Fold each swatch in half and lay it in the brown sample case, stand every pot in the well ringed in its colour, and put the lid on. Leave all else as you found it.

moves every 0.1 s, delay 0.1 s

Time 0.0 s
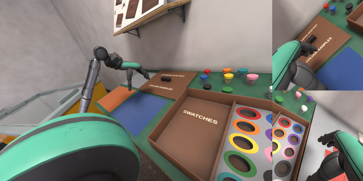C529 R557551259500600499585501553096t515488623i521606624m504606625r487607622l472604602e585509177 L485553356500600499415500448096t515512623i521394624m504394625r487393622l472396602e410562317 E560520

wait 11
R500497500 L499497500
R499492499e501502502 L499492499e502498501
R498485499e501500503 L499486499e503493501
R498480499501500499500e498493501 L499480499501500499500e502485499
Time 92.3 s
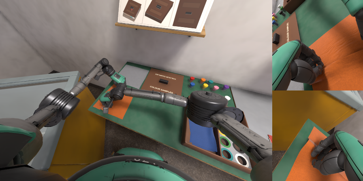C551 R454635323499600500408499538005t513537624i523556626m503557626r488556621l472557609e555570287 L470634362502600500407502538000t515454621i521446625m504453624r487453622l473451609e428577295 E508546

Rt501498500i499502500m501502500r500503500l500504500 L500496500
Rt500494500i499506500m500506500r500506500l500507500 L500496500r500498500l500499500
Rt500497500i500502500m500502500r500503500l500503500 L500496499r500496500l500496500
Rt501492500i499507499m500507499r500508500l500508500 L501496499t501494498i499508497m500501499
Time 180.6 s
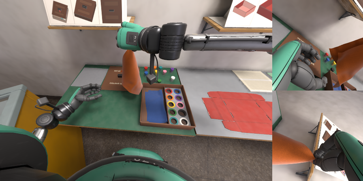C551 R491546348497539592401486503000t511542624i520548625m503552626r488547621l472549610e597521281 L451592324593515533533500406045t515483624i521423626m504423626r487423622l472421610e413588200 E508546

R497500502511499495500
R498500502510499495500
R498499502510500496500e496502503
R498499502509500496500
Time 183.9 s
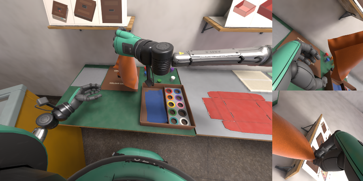C551 R489545350499510599400500499000t511543624i520548625m503552626r488547621l472549610e595525284 L451592324593515533533500406045t515483624i521423626m504423626r487423622l472421610e413588200 E508546

L498498504499502501500t500501501i500499500
L496495509499503502500t500502501m500499500r500499500l500499500
L495493513499503503500t500501500
L494492515499503503500t500501500i500499500r500498500l500498500
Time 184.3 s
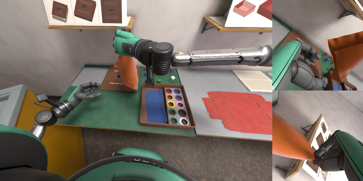C551 R489545350499510599400500499000t511543624i520548625m503552626r488547621l472549610e595525284 L450591326594517530530500405047t515484625i521423626m504422626r487422622l472420610e410588203 E508546

L494492516499504503500
L494491517499505503500t500502500i500498500m500499500
L495491518498505503500r500499500
L496491520498505504500m500498500r500499500l500499499
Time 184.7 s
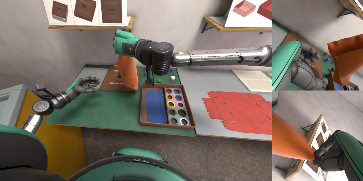C551 R489545350499510599400500499000t511543624i520548625m503552626r488547621l472549610e595525284 L448588332595521524524500403049t515485625i521421626m504421626r487421622l472419610e403588212 E508546

L497491521498506504500
L498490522499506504500t500501500i500499500r500499500l500498500e480492533
L499490523499506504500r500499500l500499500
L500491523498506504500t500501500i500498500m500499500r500498500l500499500
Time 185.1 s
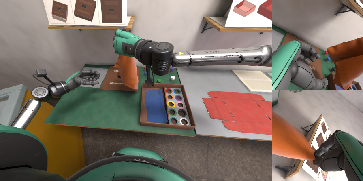C551 R489545350499510599400500499000t511543624i520548625m503552626r488547621l472549610e595525284 L446584342595528514515498401051t515486625i521420626m504420626r487420621l472417609e393584228 E508546

L501491523498506504500i500499500
L502492523498506504500t500502500i500499500m500498500l500499500
L504492523498506504500i500499500
L504492522498505504500r500499500l500499500
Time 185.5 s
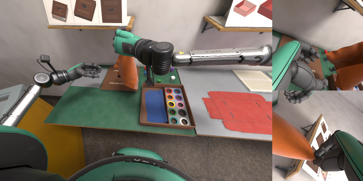C551 R489545350499510599400500499000t511543624i520548625m503552626r488547621l472549610e595525284 L447581351594533504505496400054t515488625i521419626m503418626r487418621l472416609e388580242 E508546

L505493522499505504500i500499500
L505494521499505504500t500501500i500499500m501499500r500498500l500499500
L506494519499504504500i500499500
L506494518499504504500t500502500i500498500m500499500l500499500
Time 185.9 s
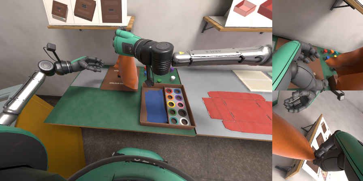C551 R489545350499510599400500499000t511543624i520548625m503552626r488547621l472549610e595525284 L449578359592539496498494400056t514489625i521418626m504417626r487416621l472415609e388577254 E508546

L507495516499504503500
L506496515499503503500m500498500r500499500l500499500
L506497514499503502500m500499500
L505497512499502502500
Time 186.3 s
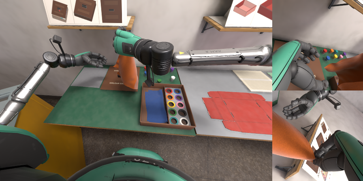C551 R489545350499510599400500499000t511543624i520548625m503552626r488547621l472549610e595525284 L452577364590542491494493400059t514490625i521416626m504416626r487416621l472414609e389575262 E508546

L504498507
hold
L500500499500500500500
hold
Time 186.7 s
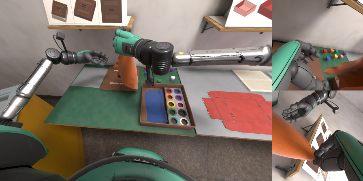C551 R489545350499510599400500499000t511543624i520548625m503552626r488547621l472549610e595525284 L453577367590543489492492401059t514490625i521416626m504416626r487415621l472414609e391575266 E508546

L501500500r500501500
L505502500t501496500i500502500m500502500
L510505499t501499500r500502500l500502500
L515507498t501497500
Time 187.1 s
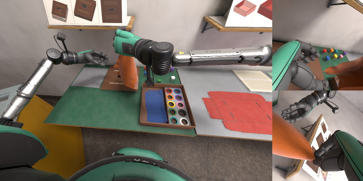C551 R489545350499510599400500499000t511543624i520548625m503552626r488547621l472549610e595525284 L454577367590543489492492401057t515489625i521417626m504417626r487416621l472414609e391575266 E508546

L518508498t500492499i500505499m500503499r500502500l500502500
L520510499t500498500i500501500m500501500
L521511499t500493500i500504500m500503500r500502500l500501500
L521510499t500503500i500499500m500501500
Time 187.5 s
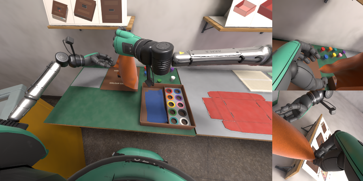C551 R489545350499510599400500499000t511543624i520548625m503552626r488547621l472549610e595525284 L462581366590543489492492401050t515484624i521420625m504419625r487418621l472416609e393577267 E508546

R500499500 L519509498t500502500i500501500r500502500l500502500
L516508498i500499500
L513507498
L508504499
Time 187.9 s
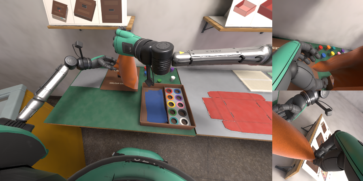C551 R489544350499510599400500499000t511543624i520548625m503552626r488547621l472549610e595525284 L469585366590543489492492401050t515485625i521421625m504420625r487420621l472418609e396580267 E508546

hold
hold
Lt500497500i500503500m500502500r500503500l500503500
Lt500495500i500505500m500505500r500505500l500506500
Li500505500r500505500
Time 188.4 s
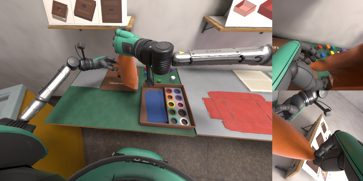C551 R489544350499510599400500499000t511543624i520548625m503552626r488547621l472549610e595525284 L470585366590543489492492401048t515484625i521422625m504421625r487422622l472420609e396580267 E508546

Lt500495500i500505500m500505500r500505500l500506500
Lt500496500i500505500m500505500r500505500l500506500
Lt500496500i500505500m500505500r500505500l500506500
Lt500496500i500505500m500505500r500505500l500505500
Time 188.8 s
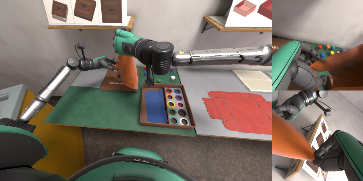C551 R489544350499510599400500499000t511543624i520548625m503552626r488547621l472549610e595525284 L470585366590543489492492401035t515479625i521429625m504428625r487428622l472428609e396580267 E508546

Lt500495500i500505500m500505500r500505500l500505500
Lt500495500i500505500m500505500r500505500l500505500
Lt500495500i500505500m500505500r500505500l501505500
Lt500495500i500505500m500505500r500505500l501505500
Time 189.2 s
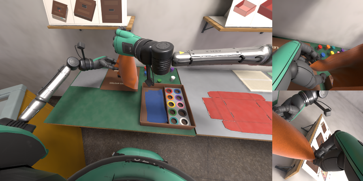C551 R489544350499510599400500499000t511543624i520548625m503552626r488547621l472549610e595525284 L470585366590543489492492401024t515473625i521435625m504434625r487435622l472434609e396580267 E508546

Lt500495500i500505500m500505500r500505500l500505500
Lt499495500i500505500m500505500r500505500l500505500
Lt499495500i500505500m500505500r500505500l500505500
Lt500495500i500506500m500505500r500505500l500505500
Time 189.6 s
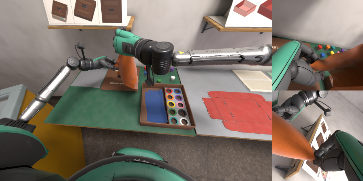C551 R489544350499510599400500499000t511543624i520548625m503552626r488547621l472549610e595525284 L470585366590543489492492401012t515467625i521441626m504440625r487441622l472440609e396580267 E508546

Lt500494500i500506500m500505500r500505500l500505500
Lt500494500i500506500m500505500r500505500l500505500
Lt500494500i500506499m500505500r500505500l500505500
Lt500494500i500506499m500505500r500505500l500505500
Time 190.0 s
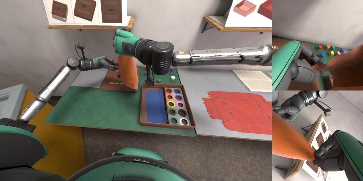C551 R489544350499510599400500499000t511543624i520548625m503552626r488547621l472549610e595525284 L470585366590543489492492401000t515461625i521447626m504447625r487447622l472447609e396580267 E508546

Lt500493499i500506498m500505500r500505500
Lt500492499m500505500
Lt501490496i499506498m500502498
Lt502482493i498510496m500504497
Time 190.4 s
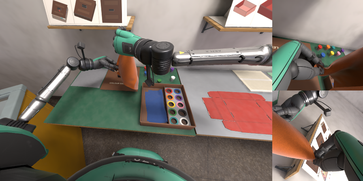C551 R489544350499510599400500499000t511543624i520548625m503552626r488547621l472549610e595525284 L470585366590543489492492401000t515460626i522449626m504450627r487452622l472451609e396580267 E508546

Lt502475490i498515494m501507496
Lt503475491
hold
hold
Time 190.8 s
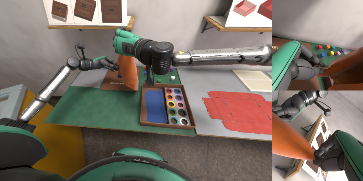C551 R489544350499510599400500499000t511543624i520548625m503552626r488547621l472549610e595525284 L470585366590543489492492401000t515458625i523450626m504451626r487453622l472451609e396580267 E508546

hold
hold
Lm500507497
hold
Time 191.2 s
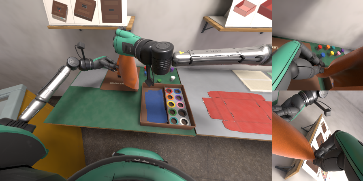C551 R489544350499510599400500499000t511543624i520548625m503552626r488547621l472549610e595525284 L470585366590543489492492401000t516457625i524450626m504451626r487453622l472451609e396580267 E508546

hold
Lm501507497
Lt502476491
hold
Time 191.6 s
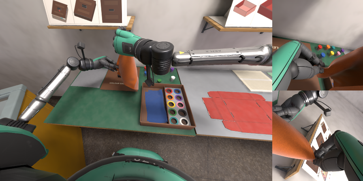C551 R489544350499510599400500499000t511543624i520548625m503552626r488547621l472549610e595525284 L470585366590543489492492401000t516457626i524450626m504452626r487453622l472451609e396580267 E508546

hold
hold
R502501498 L497495499502502503500i496514494
R503503497499500500500 L495490499503503506500
R504504495498500500500 L493485499504503509500
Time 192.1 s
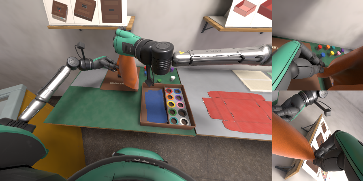C551 R489545350499510599400500499000t511543624i520548625m503552626r488547621l472549610e595525284 L470585365589544489492492401000t516457626i524449626m504452626r487453622l472451609e396580268 E508546

R504504494497500500500 L493485498504503510500
R505504494497500500500 L492483498504504511500
R505505494496500500500 L492482497504505512500e491481507
R505506494496500500500 L493481497505505513500
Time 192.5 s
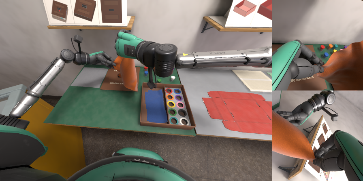C551 R491547348499515599400500499000t511543624i520548625m503552626r488547621l472549610e597525282 L466579365580558488487497401000t515456625i523448626m504452626r487453622l472451609e392573271 E508546

R505506493496500500500 L494481497506506514500
R506508493496500500500 L496481496506506514500
R506507493496500499500 L499481496506506515500
R506508493495500499500 L501482496506506516500
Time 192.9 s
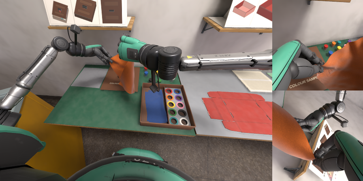C551 R493550346499519598400499499000t511543624i520548625m503552626r488547621l472549610e599525281 L464573364568572487480501402000t515456625i523448626m504452626r487453622l472451609e390568273 E508546

R505508492495500500500 L502482495506506516500
R505508493495500500500 L502481494507506517500
R504509493496500500500 L503481495507506517500
R504509493496500500500 L504482495507507517500
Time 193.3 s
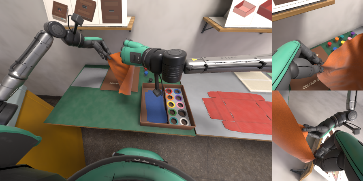C551 R495554342499526597400500499000t511542624i520548625m503552626r488547621l472549610e601525279 L463567362549587490472505404000t515456625i523448626m504452626r487453622l472451609e390562278 E508546

R504510493495500500500 L504483495506507517500
R504510494495500500500 L504484494506507517500
R503510494495500500500 L505485494507507516500
R503510494496500500500 L505486494507506516500
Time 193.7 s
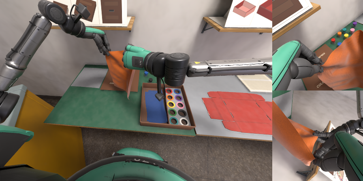C551 R497558340499532595400500499000t511542624i520548625m503552627r488547621l472549610e603525278 L464560360525597495462506408000t515456625i523448626m504452626r487453622l472451609e393557284 E508546

R503510494496500500500 L506487494506506515500
R503510495496500500500 L506488494506506515500
R502509495496500500500 L506490495506505514500
R501509496496500500500e499497500 L506491495505505513500
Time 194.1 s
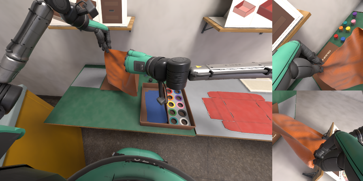C551 R498562337499538593400500499000t511542624i520548625m503552627r488547621l472549610e604527277 L465555358504600503453505412000t515455625i523448626m504452626r487453622l472451609e396554289 E508546

R501508496497500500500 L507492495505505512500
R501508496497500500500 L507493495505505511500
R501507496497500500500 L507493496504504510500
R501507497497500500500 L506495496503503510500
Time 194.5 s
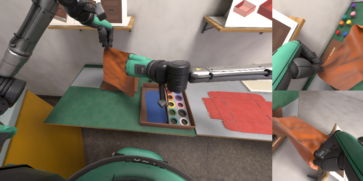C551 R498566335499542591400500499000t511542624i520548625m503552627r488547621l472549610e604526277 L467552356487598511446503416000t515455625i523448626m504452626r487453622l472451609e399551293 E508546

R501505498 L505496497503503508500
R501503499499500500500 L503497498502502505500
hold
hold
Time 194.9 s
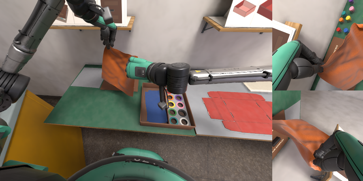C551 R499568334499545589400499499000t511542624i520548625m503552627r488547621l472549610e604527276 L468550355476596516443499418000t515455625i523448626m504452626r487453622l472451609e401549295 E508546

hold
hold
hold
R498502500499500500500 L501500501501503500500
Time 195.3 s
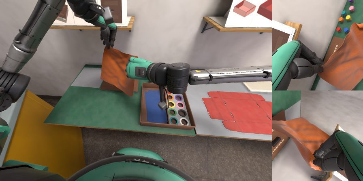C551 R499568335499545589400500499000t511542624i520548625m503552627r488547621l472549610e604527276 L468550355476596516443499418000t515455625i523448626m504452626r487453622l472451609e401549295 E508546

R495504500 L501500502501506500500
R493505501499501500500 L501501503502508501500
R492505501498501500500 L502501504502509501500
R492506501498501500500 L503501505502511501500
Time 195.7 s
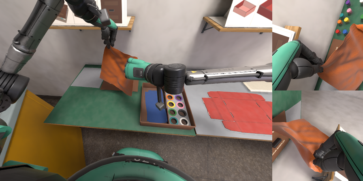C551 R496570335499546589400500500000t511542624i520548625m503552627r488547621l472549610e602528279 L469550356477595521435501424000t515455625i523448626m504452626r487453622l472451609e401549295 E508546

R491507502498501500500 L503500506503512501500
R490508502498501500500 L503500506503513501500
R490508502498501500500 L503500506503513501500
R490509502497502500500 L502500506503514501500
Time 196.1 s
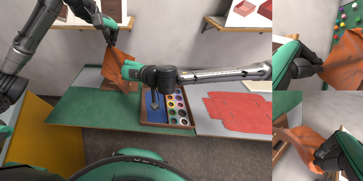C551 R493573336501549587400500501000t511542624i520548625m503552627r488547621l472549610e598529282 L470550359480594528422502437000t515455625i523448626m504452626r487453622l472451609e400550294 E508546

R489509502 L503501506503515501500
R488509502497501500500 L503501507503515501500
R488509502497501500500 L503501507504515501500
R488510502497502501500 L503500507504515502500
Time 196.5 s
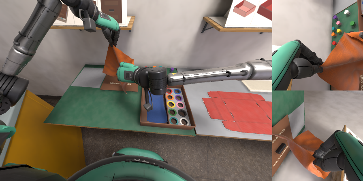C551 R489577336502552585400500503000t511542624i520548625m503552627r488547621l472549610e594531285 L471551362484592535412503452000t515455625i523449626m504452626r487453622l472451609e400551293 E508546

R489510502498502501500 L503500507504516502500
R489509502498501500500 L503500507503516501500
R489509502497501500500 L503501507503515501500
R489509502497501500500e486501507 L503501507503514501500
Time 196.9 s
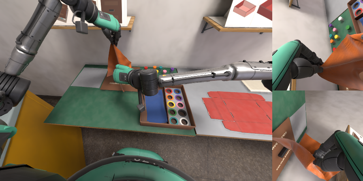C551 R484581337504555584400500505000t511542624i520548625m503552627r488547621l472549610e588533288 L473551365491590542404503473000t514455625i523449626m504452626r487453622l472451609e400552294 E508546

R489509502498501500500 L503501506503513501500
R490508502498501500500 L502501506503513501500
R491507501498501500500 L502500506503512502500
R492506501498501501500 L502500505502511502500
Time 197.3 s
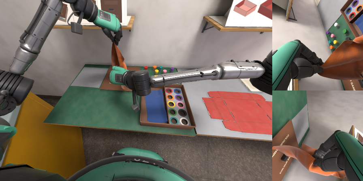C551 R480585338506558581400500507000t511542624i520548625m503552627r488547621l472549610e583534290 L474551368498588547400502492000t514455625i523449626m504451626r487453622l472451609e402552295 E508546

R493506501498501501500 L502500504502510501500e503497503
R494505502498501500500 L502500504502509501500
R494504501 L501500503502507501500
Rt505509496i500499499m501501498r499508502l498506501 L501501502501505500500
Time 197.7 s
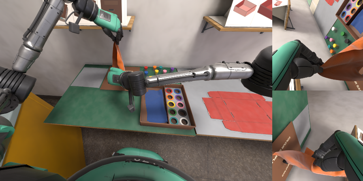C551 R477587339507560580400500508000t511542624i520548625m503552627r488547621l472549610e580536292 L475551370503587550400500506000t514455625i523449626m504451626r487453622l472451609e404551296 E508546

R499501500t504488500i502518503m500517500r499518502l498519502
Rt504474500i501530501m501528500r500527501l500530500
Rt503470500i500525500m500522499 L500499499
Rt500480500i500516498m500512499r501510499
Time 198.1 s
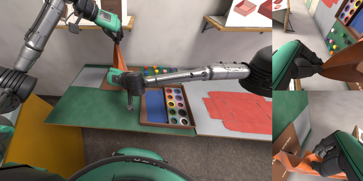C551 R476588339507560580400500508029t515527624i521569627m504573627r487569623l471572611e579536292 L476551370505586550400500509000t514455625i523449626m504451626r487453622l472451609e404552296 E508546

Rt500493500r500508499l501506499
Rl501503499
hold
hold
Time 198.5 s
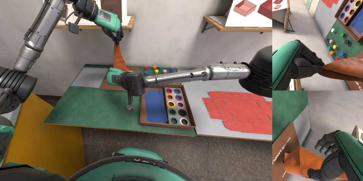C551 R476588339507560580400500508050t515514624i521579625m504579626r487580622l472582609e579536292 L476551370505586550400500509000t514455625i523449626m504451626r487453622l472451609e404552296 E508546

R500499498t500499500i500501500m500502500r500502500l500501500
R500495494498500500500l500501500
R500490488497500500500t500498500i500502500m500502500r500502500l500502500
R500486483496500501500t500498500
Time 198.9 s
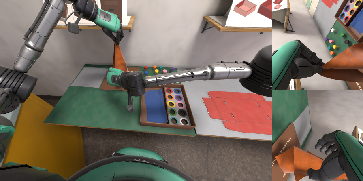C551 R476587337507561579400500508052t515514624i521580625m504581626r487581622l472583609e579536292 L476551370505586550400500509000t514455625i523449626m504451626r487453622l472451609e404552296 E508546

R500485479495500501500t500498500i500502500m500502500r500502500l500502500
R500483478494500500500t500498500i500502500l500502500
R499483479494500500500t500498500i500502500m500502500r500502500e501483499
R500484482495500500500t500498500i500502500m501502500r500502500l500502500
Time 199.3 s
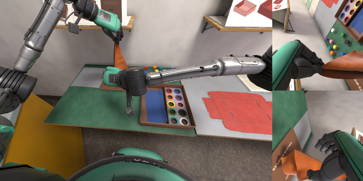C551 R476580328506567574400500508056t515511624i521583625m503583626r487583622l472586609e580530291 L476551370505586550400500509000t514455625i523449626m504451626r487453622l472451609e404552296 E508546

R500487485496500500500t500498500l500501500
R500493491m500501500
hold
hold
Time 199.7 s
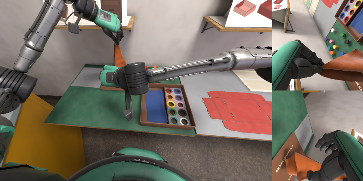C551 R476577324506570571400500508059t515509624i521584625m504584626r487585622l472587609e581527291 L476551370505586550400500509000t514455625i523449626m504451626r487453622l472451609e404552297 E508546

hold
hold
hold
hold
